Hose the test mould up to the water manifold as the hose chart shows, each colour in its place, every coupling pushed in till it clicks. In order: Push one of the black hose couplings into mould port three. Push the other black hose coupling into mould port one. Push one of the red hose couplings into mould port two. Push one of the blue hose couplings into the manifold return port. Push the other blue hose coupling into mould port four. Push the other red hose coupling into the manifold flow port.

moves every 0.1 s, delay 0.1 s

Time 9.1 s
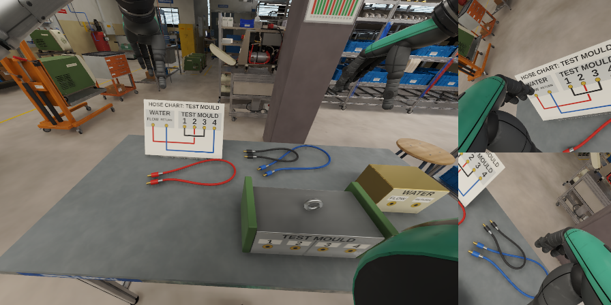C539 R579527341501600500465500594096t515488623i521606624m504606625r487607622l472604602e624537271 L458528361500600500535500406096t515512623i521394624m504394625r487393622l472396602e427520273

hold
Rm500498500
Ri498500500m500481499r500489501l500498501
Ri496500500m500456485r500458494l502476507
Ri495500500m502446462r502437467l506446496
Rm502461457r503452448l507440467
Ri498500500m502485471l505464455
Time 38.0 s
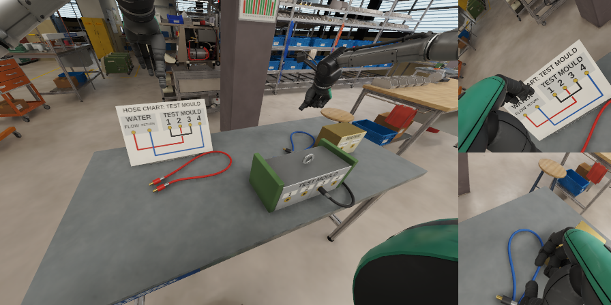C538 R583567403480597515571503570012t518528606i517566608m507544575r490540566l479539560e593502297 L458528361500600500535500406096t515512623i521394624m504394625r487393622l472396602e427520274

R507564494494499501500
R506563494495499501500e497520514
R506559494496500501500
R504551495497500500500 L500499499
R502541497
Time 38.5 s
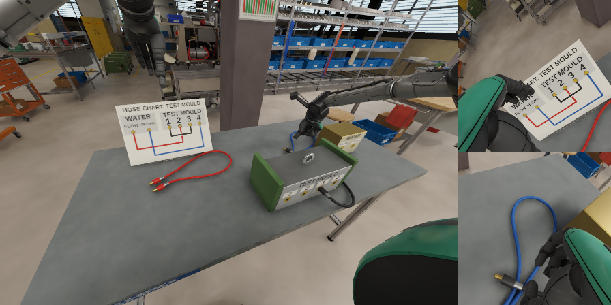C539 R586598400479598506570510570012t518528606i517566608m507544575r490540566l479539560e592512303 L458528361500600500535500406096t515512623i521394624m504394625r487393622l472396602e427520273

R501528499
R501517499
R500507499
hold
hold
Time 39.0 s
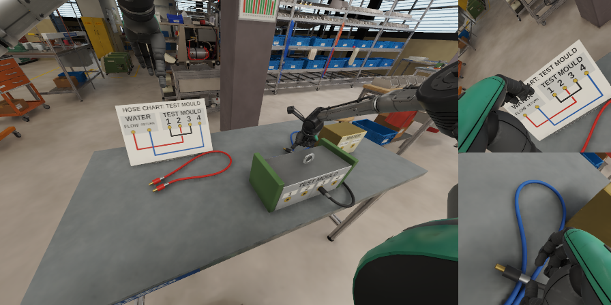C539 R586607400479598506570510571012t518528606i517566608m507544575r490540566l479539560e591516306 L458528361500600500535500406096t515512623i521394624m504394625r487393622l472396602e428520273

hold
hold
R499507500501500501500
R498515501502499502500
R498521500
R498521500501500502500
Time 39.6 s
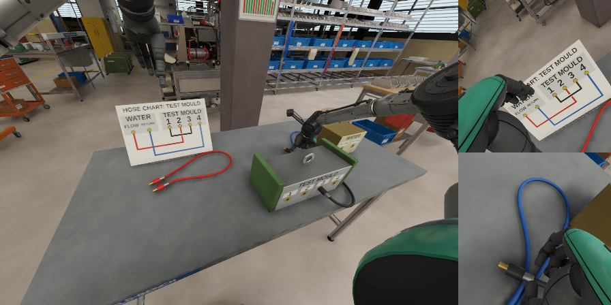C539 R586612400478597508569510571012t518528606i517566608m507544575r490540566l479539560e590519307 L458528361500600500535500406096t515512623i521394624m504394625r487393622l472396602e428520273

R499517500
R500511500
R500505499
R500502499
hold
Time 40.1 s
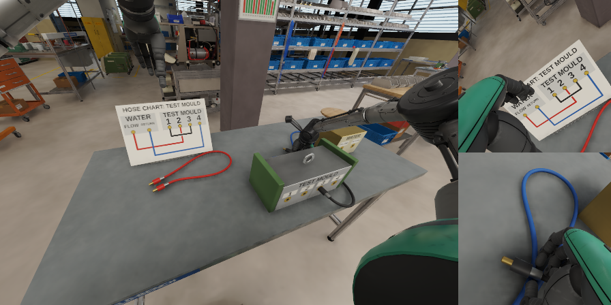C539 R585617401477597509569510571012t518528606i517566608m507544575r490540566l479539560e589521308 L458528361500600500535500406096t515512623i521394624m504394625r487393622l472396602e428520273

Rt500502500i500497500
Rt500505500i501495500
hold
Ri501496500
Rt500499500i500495500
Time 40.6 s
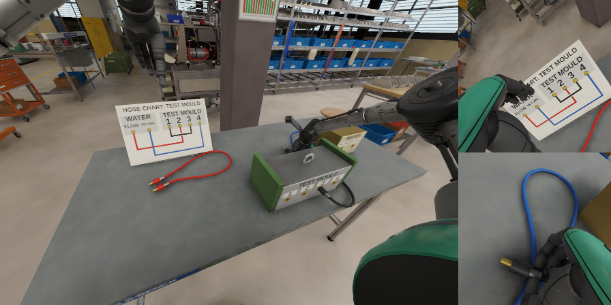C539 R585617401477597509569510571006t518532606i518562608m507544575r490540566l479539560e589521308 L458528361500600500535500406096t515512623i521394624m504394625r487393622l472396602e427520273

Rt500496500
Ri500495500
Ri501495500
Ri501495500
Ri501495500
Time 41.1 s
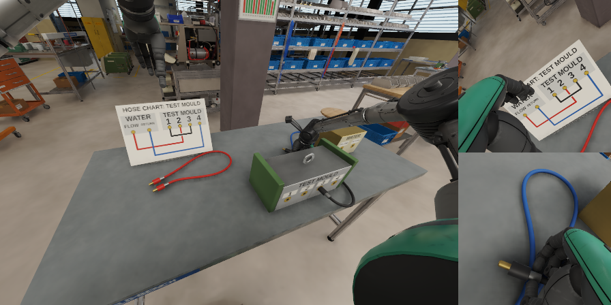C539 R585617401477597509569510571007t518528606i519557608m507544575r490540566l479539560e589521308 L458528361500600500535500406096t515512623i521394624m504394625r487393622l472396602e427520273

Ri501495500
Ri500495499
Rt500501500i500499499
Rt500508498i501494496m500500498r500500499l500500499
Rt501514494i503488492m500500497r500500497l500500497
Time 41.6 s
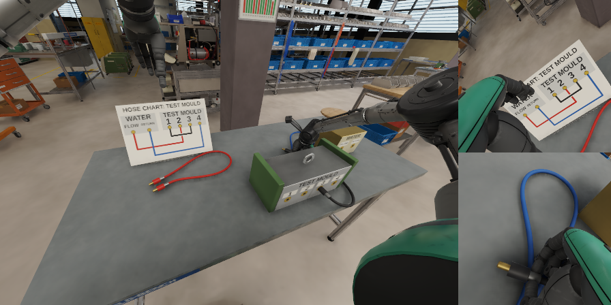C539 R585617400477597508569511571005t518529606i519553608m507544575r490540566l479539560e589521308 L458528361500600500535500406096t515512623i521394624m504394625r487393622l472396602e428520273

Rt501518492i503484489m500500497l501500497
Ri504483489m500500497r500500497
Rt502516491m500500497r500500497l501501498
Ri504482488m500500497r500500497l501500498
Rt502516491m500500497r500500497l500500498
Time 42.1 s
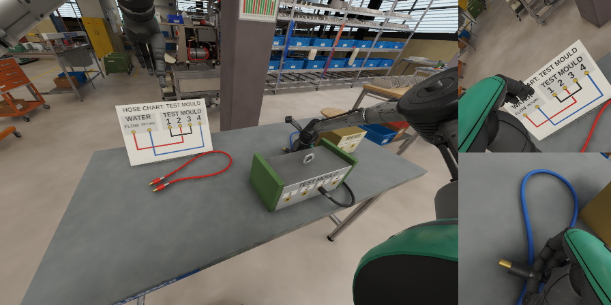C539 R585617400477597508569511571001t518533606i519554608m507544569r490540561l479540555e589521308 L458528361500600500535500406096t515512623i521394624m504394625r487393622l472396602e428520273

Rm500500497r500500497l500500498
R500500500
R500495500m500500497r500501498l500501498
R500487500
R500474501
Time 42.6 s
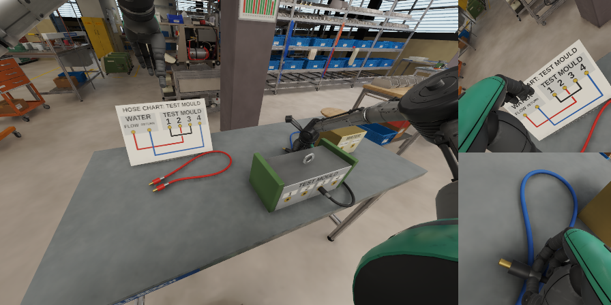C539 R585615400477597508569511571001t518533607i519554609m507544565r491541558l479541552e590520307 L458528360500600500535499406096t515512623i521394624m504394625r487393622l472396602e427520273

R500463500i504481487m500501498r499501499l500501499
R500456499e506478489
R502454498500501499500e507478486
R507451495500502499500t501517490r500501499e510479484
R516452490500503499500
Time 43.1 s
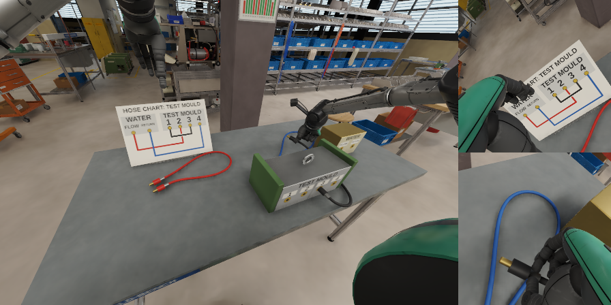C538 R587594399478597509571510570001t518533607i519554609m507545563r490542557l478542551e594510301 L458528361500600500535499406096t515512623i521394624m504394625r487393622l472396602e427520273

R525453484501504499500
R533458478501506499500
R541467473501508499500
R546476469500508499500e523492465
R549483467500509499500e520492465
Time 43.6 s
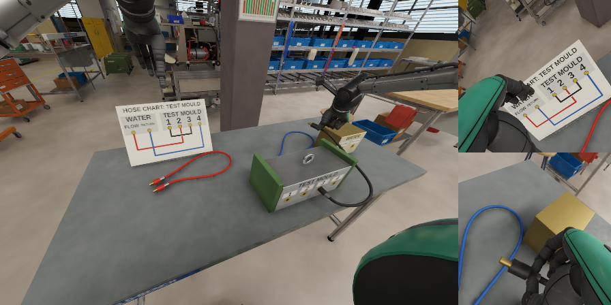C539 R605575388480597514578507562001t518533607i519554609m507545563r490542556l478542551e606504284 L458528361500600500535499406096t515512623i521394624m504394625r487393622l472396602e427520273

R550485466501509498500e516491465
R550486466501509498500e512490466
R551486466500509498500e507489469
R552485466500510498500
R552486466500510497500
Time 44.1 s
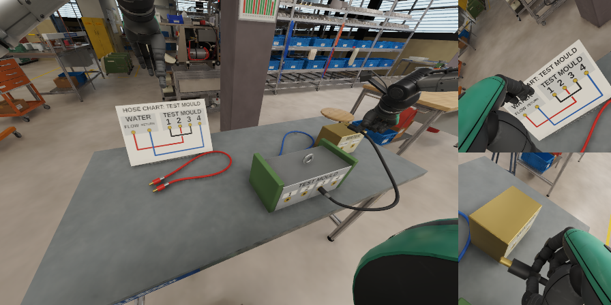C539 R628568373484597518586505550001t518533607i519554609m507545563r490542556l478542551e612500270 L458528361500600500535499406096t515512623i521394624m504394625r487393622l472396602e427520273

R551491466501509497500
R549498468501509498500
R544512471500509498500
R537522476500507498500e501500496
R525524483500505499500
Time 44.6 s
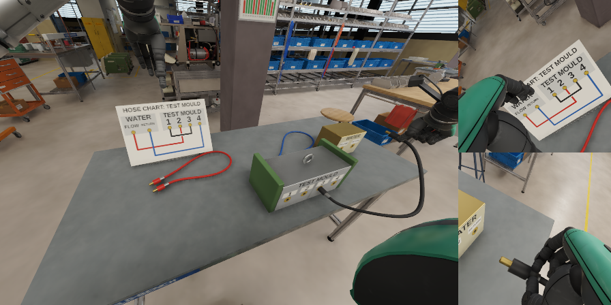C538 R654571356491597522594501535001t518533607i519554609m507545563r490542556l478542551e614497258 L458528361500600500535500406096t515512623i521394624m504394625r487393622l472396602e427520274

R515518490500503499500
R506510495
hold
hold
hold
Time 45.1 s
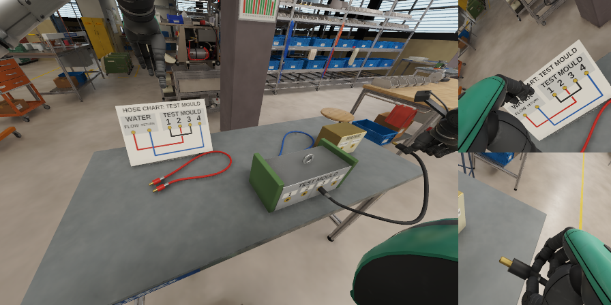C539 R658576353493597522595500533001t518533607i519554609m507545563r490542556l478542551e615498258 L458528361500600500535500406096t515512623i521394624m504394625r487393622l472396602e427520273

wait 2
B500502500
B498508501
B496517502
B493526502
B491534503
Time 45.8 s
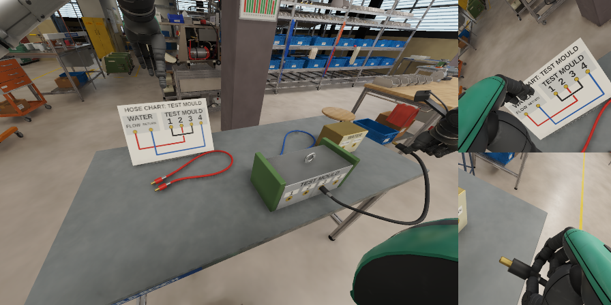C539 R658577353492597522595500533001t518533607i519554609m507545563r490542556l478542551e612498257 L458528361500600499535499406096t515512623i521394624m504394625r487393622l472396602e425520272

B489542504
B488548505
B487553505
B486556506
B485559506
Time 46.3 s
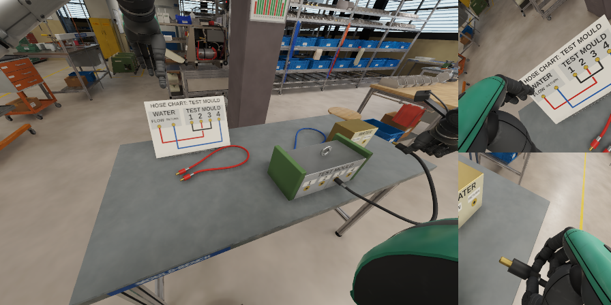C539 R658576353492597522595500533001t518533607i519554609m507545563r490542556l478542551e612498257 L458528361500600499535499406096t515512623i521394624m504394625r487393622l472396602e424520271

B485560506
B485559505
B486556505
B486551505
B488546505
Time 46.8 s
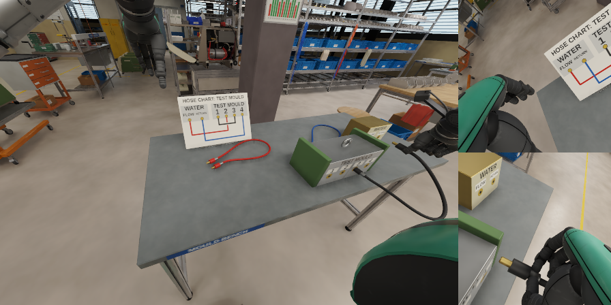C538 R658575353493597522595500533001t518533607i519554609m507545563r490542556l478542551e613498257 L458528361500600500535500406096t515512623i521394624m504394625r487393622l472396602e426520272

B490540504
B492532503
B494523502
B497514501
hold
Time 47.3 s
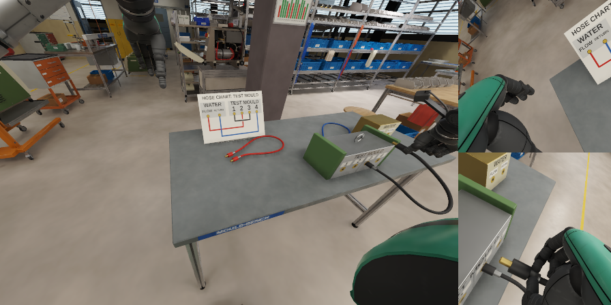C538 R658575353493597522595499533001t518533607i519554609m507545563r490542556l478542551e615498259 L458528361501600500535500406096t515512623i521394624m504394625r487393622l472396602e428520274

hold
hold
hold
hold
hold
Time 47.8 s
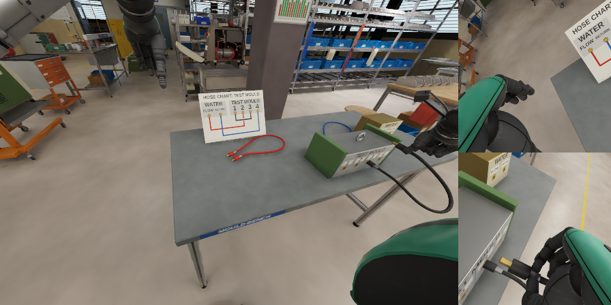C539 R658576353492597522595500533001t518533607i519554609m507545563r490542556l478542551e614498258 L458528361500600499535499406096t515512623i521394624m504394625r487393622l472396602e427520273

hold
hold
hold
hold
hold
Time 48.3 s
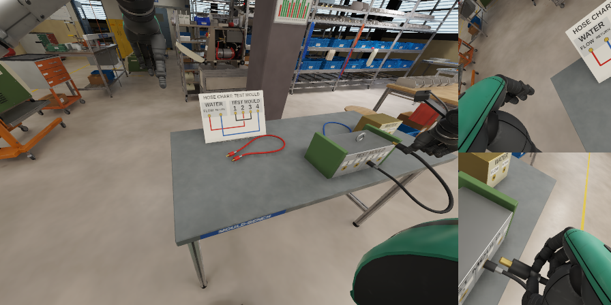C539 R658576353492597522595500533001t518533607i519554609m507545563r490542556l478542551e614498258 L458528361500600500535499406096t515512623i521394624m504394625r487393622l472396602e427520273

R500505499
R500513499
R500525499
R501533499
R500539498
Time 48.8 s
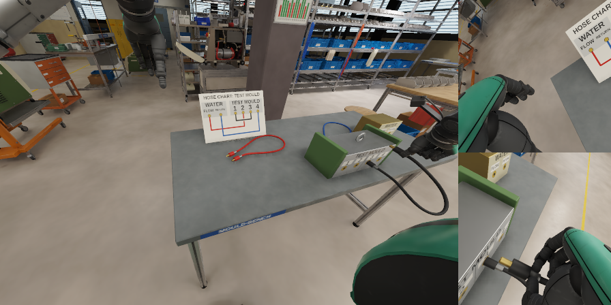C539 R658583353493597522595500533001t518533607i519554609m507545563r490542556l478542551e616501261 L458528361500600500535500406096t515512623i521394624m504394625r487393622l472396602e427520273

R497538496500500501500
R486531490500500502500
R474520483500501505500
R463509476500501509500
R456503475501501513500e493483483
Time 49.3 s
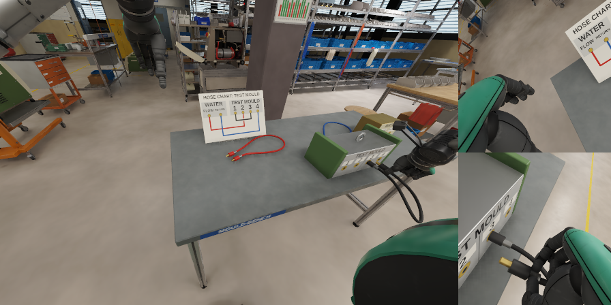C539 R651598348488597522595504532001t518533607i519554609m507545563r490542556l478542551e616501261 L458528361500600499535499406096t515512623i521394624m504394625r487393622l472396602e427520273

R455503484500501513500e495488488
R460507496500501511500e499497497
R471514506
R482521508499500503500
R491519507
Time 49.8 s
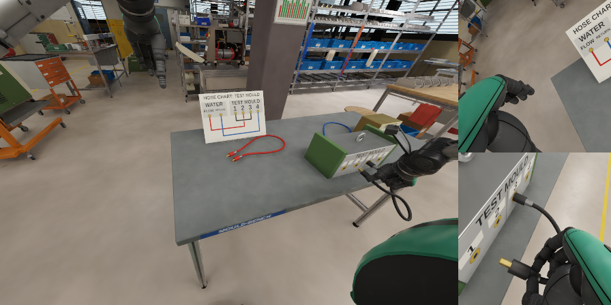C538 R632603345473593523593519531001t518533607i519554609m507545563r490542556l478542551e616501261 L458528361500600500535500406096t515512623i521394624m504394625r487393622l472396602e427520273

R496513503500500501500
R498506500
hold
hold
hold
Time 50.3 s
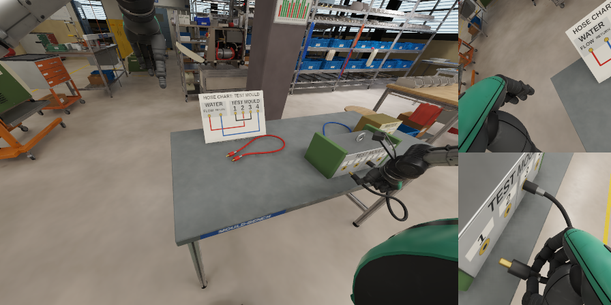C538 R630608346472593523593521531001t518533607i519554609m507545563r490542556l478542551e617503262 L458528361500600500535500406096t515512623i521394624m504394625r487393622l472396602e427520273

R501500506498501499500
R502501511495502499500
R502502514493502498500
R501502513494502498500
R500501508
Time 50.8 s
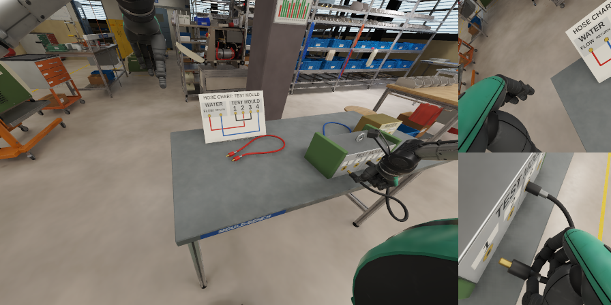C539 R631609350474595517594521528001t518533607i519554609m507545563r490542556l478542551e618508267 L458528361500600500535500406096t515512623i521394624m504394625r487393622l472396602e427520273

R500499503
R500499500500500500500
hold
hold
R498500502
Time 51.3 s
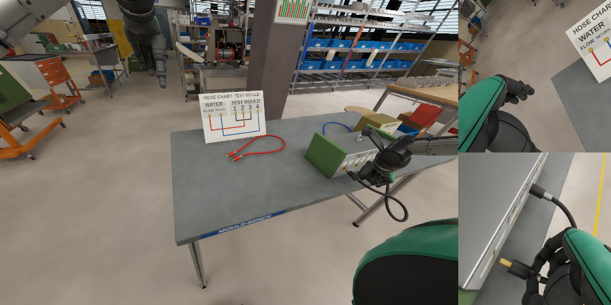C538 R631609351474595515594521527001t518533607i519554609m507545563r490542556l478542551e618509268 L458528361500600500535500406096t515512623i521394624m504394625r487393622l472396602e427520273

R497500505
R497500506
R498499506
R498499506
R499500505500499500500
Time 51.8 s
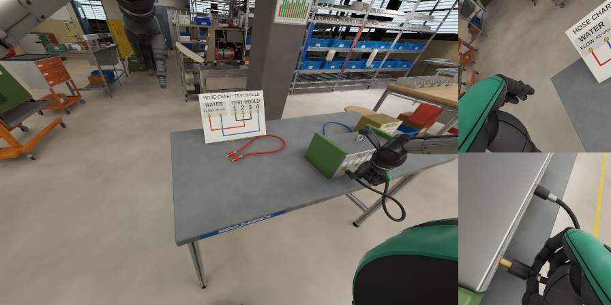C539 R630609354474595515594521527001t518533607i519554609m507545563r490542556l478542551e619511269 L458528361500600500535500406096t515512623i521394624m504394625r487393622l472396602e427520273

R499500503
hold
hold
hold
R496498507
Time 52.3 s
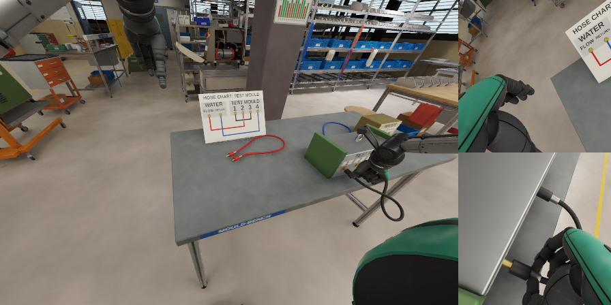C538 R630609354474595515594521528001t517533607i519554610m507545563r490542556l478542551e619511269 L458528361500600500535500406096t515512623i521394624m504394625r487393622l472396602e427520274

R494497513
R493497515
R493498513
R492498513
R491498514
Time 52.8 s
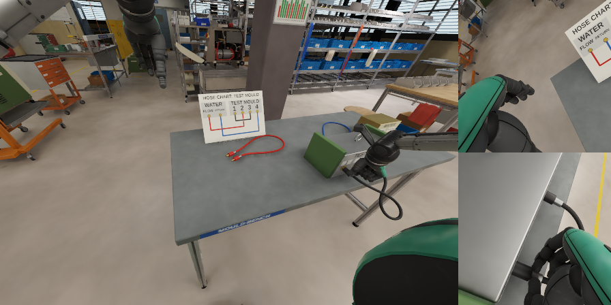C538 R628609358475596514594521527001t515534607i519554610m507545563r490542556l478542551e619514271 L458528361500600500535500406096t515512623i521394624m504394625r487393622l472396602e427520274

R491498514
R492499511
hold
R494499511
R495499509
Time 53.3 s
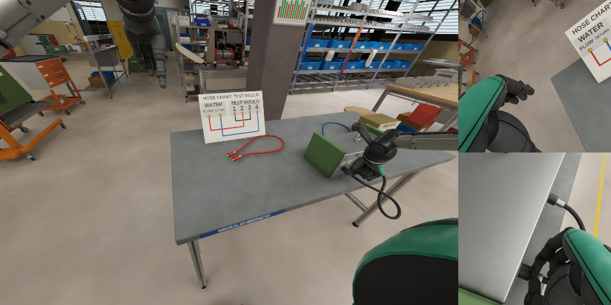C538 R628609359475596514594521526001t515534607i519555610m507545563r490542556l478542551e619515272 L458527361500600500535500406096t515512623i521394624m504394625r487393622l472396602e427520275

R497499505
R498500502
R499500499
hold
R498500500
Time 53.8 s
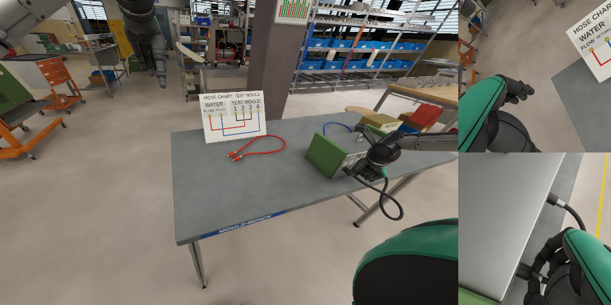C538 R629609357474595515594521527001t516534607i519554610m507545563r490542556l478542551e619513270 L458528361500600500535500406096t515512623i521394624m504394625r487393622l472396602e427520273

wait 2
Rt502513493i503484490
R499499500t501505498i501494497
Rt500499500i500501500
hold
Rt500498500i500501500
Rt500497500i500501500
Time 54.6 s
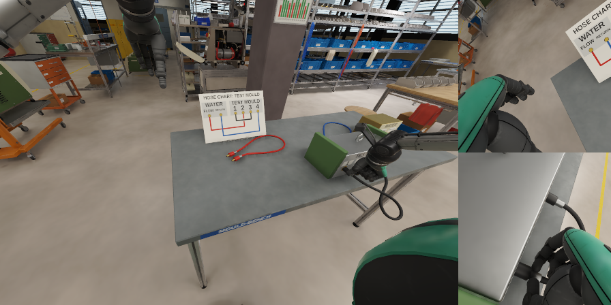C539 R629608357474595515594521527003t517533607i519556610m507545563r490542556l478542551e619513270 L458528361500600500535500406096t515512623i521394624m504394625r487393622l472396602e427520273

Rt500494500i499506499m500499502r500499501l500499501
Rt500492501i499512498m500499505r500497503l501498503
Rt500496499i499509498m500500506r500499506l501498505
Rt501501499i500504499m499500506r500499505l500499504
Rt501503499i500499499m499500506
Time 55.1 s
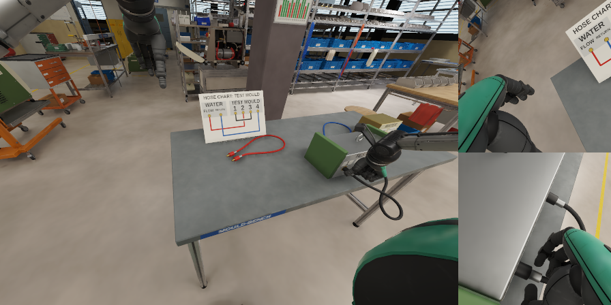C539 R629609357474595515594521527016t516524607i518567608m507544567r490540560l479540554e619513270 L458528361500600500535500406096t515512623i521394624m504394625r487393622l472396602e427520273

Ri500499500m500499505r500500502l500500502
Rr500500502
Rr500500502l501500502
R499495499r500500502
R499487500r500500502l500500502
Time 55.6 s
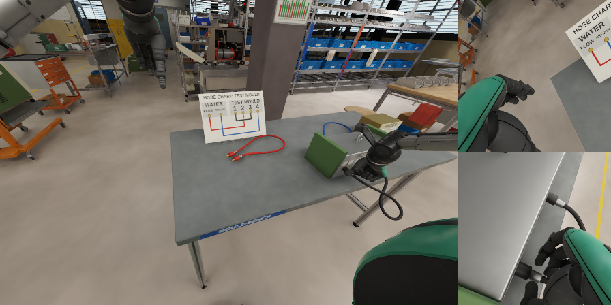C539 R628608357474595515594521527012t517528606i518566608m507543574r490540565l479539558e619513270 L458528361500600500535499406096t515512623i521394624m504394625r487393622l472396602e427520273

R500480496501500500500
R502476490504499501500
R503478484506499502500
R503484481506499502500
R502491484505500502500
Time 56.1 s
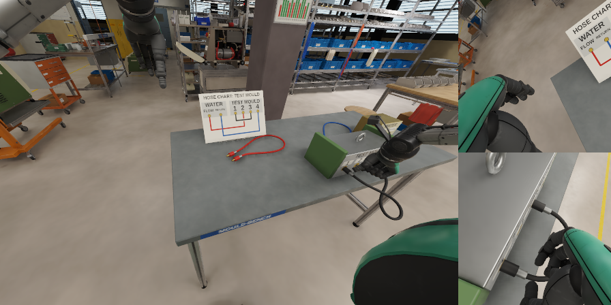C538 R629598352472594521593521530012t517528606i518566608m507543574r490540566l478539560e617503262 L458528361500600500535499406096t515512623i521394624m504394625r487393622l472396602e427520274

R501497491
R500500498
hold
hold
hold
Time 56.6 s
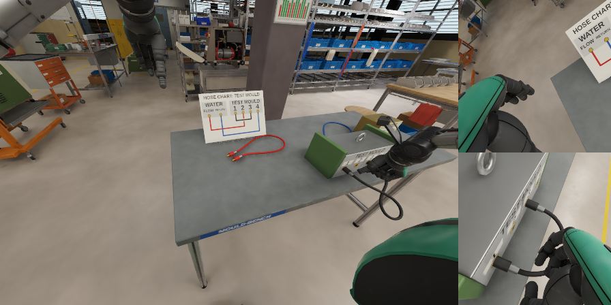C539 R629597350472593523593521530012t517528606i518566608m507543574r490540566l478539560e616501259 L458528361500600500535499406096t515512623i521394624m504394625r487393622l472396602e427520273

R498493500500498500500
R495485500500495499500
R486473499501491498500e493486488
R475465498501487497500e490482483
R461465498502482497500e491483481
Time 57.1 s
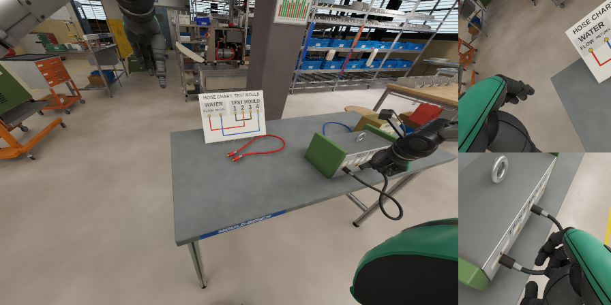C539 R624588349471593521589518541012t517528606i518566608m507543574r490540566l478539560e614496255 L458528361500600500535499406096t515512623i521394624m504394625r487393622l472396602e427520273

R450471498502478497500e495490481
R442483498503475496500e504504484
R439494500503473496500e508510491
R437502503504472497500
R438504506504471498500
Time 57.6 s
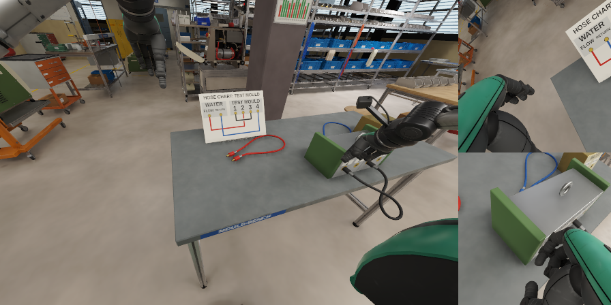C539 R595580349471595513564509576012t517528606i518566608m507543574r490540566l478539560e615496249 L458528361500600500535500406096t515512623i521394624m504394625r487393622l472396602e427520274

R438506509505471498500
R441505513506472498500
R443505517506472499500
R445505522506472500500
R447506527506472500500
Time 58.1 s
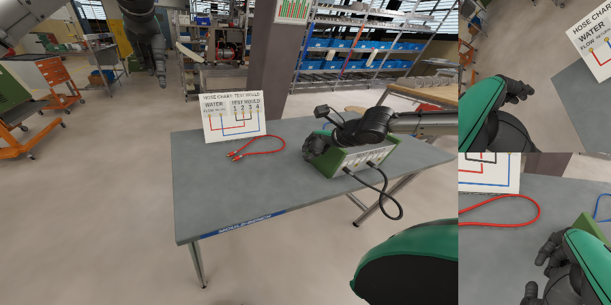C539 R565583356470595506519500598012t517528606i518566608m507543574r490540566l478539560e619508263 L458528361500600500535500406096t515512623i521394624m504394625r487393622l472396602e427520273

R449506530506473500500
R459505529505477501500
R470503526505483502500
R476503523505486501500e492582522
R474505525505485501500e479580526
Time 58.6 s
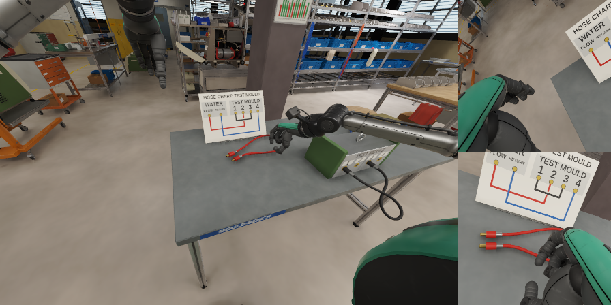C539 R545586369468595501481492598012t517528606i518566608m507543574r490540566l478539560e620543279 L458528361500600500535500406096t515512623i521394624m504394625r487393622l472396602e427520273

R466511533505480502500e463573534
R460520538505477502500
R461532537505478502500
R469538532504482501500
R479541523504487501500
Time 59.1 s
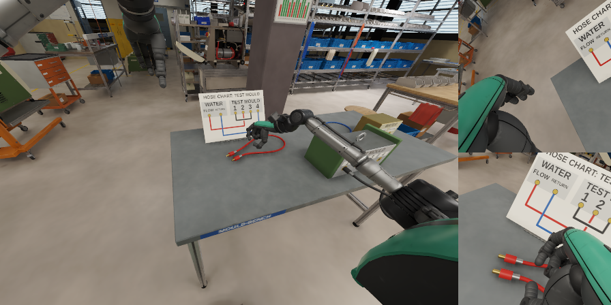C539 R527598386466594495447486583012t517528606i518566608m507543574r490540566l478539560e597571296 L458528360500600500535499406096t515512623i521394624m504394625r487393622l472396602e428520273

R488536514503491501500
R496527506502496501500
R501515502
hold
R501502500500500500500
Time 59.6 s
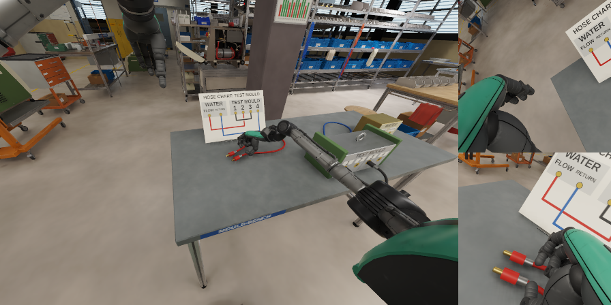C539 R523609390465594494440483578012t517528606i518566608m507543574r490540566l478539560e590575298 L458528361500600500535500406096t515512623i521394624m504394625r487393622l472396602e427520273

hold
hold
R496506499
R493513498
R492519498
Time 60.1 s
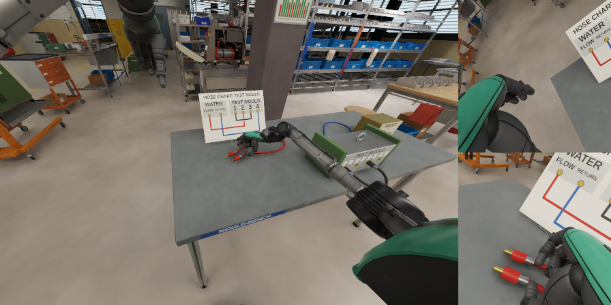C539 R522611389465594494440483578012t517528606i518566608m507543574r490540566l478539560e589576298 L458528361500600500535500406096t515512623i521394624m504394625r487393622l472396602e427520273

R494519499
R497516499
R499512499
R500506499
R500502500
